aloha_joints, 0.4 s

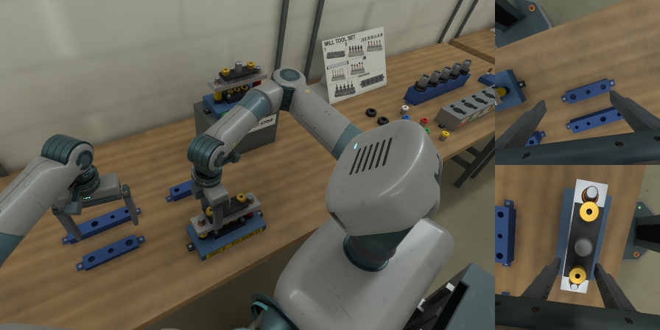R joints 95 15 -91 120 -85 88 26, 442 15 120, 0 -1 -100, -98 19 0, 68. L joints 97 49 -86 111 98 -97 -140, 560 260 177, 0 0 -100, 38 92 0, 128. Torso joints 695. Base. Camera 29 303 862, 48 -49 -72, -68 -73 5
[1.698, 0.850, -1.499, 1.933, 1.707, -1.699, -2.441, 1.00, 1.664, 0.260, -1.583, 2.089, -1.490, 1.543, 0.448, 0.53, 0.695, 0.000, 0.000, 0.000]

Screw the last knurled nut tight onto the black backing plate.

[1.699, 0.849, -1.499, 1.933, 1.708, -1.700, -2.440, 1.00, 1.781, 0.404, -1.480, 2.150, -1.319, 1.614, 0.381, 0.85, 0.695, 0.000, 0.000, 0.000]
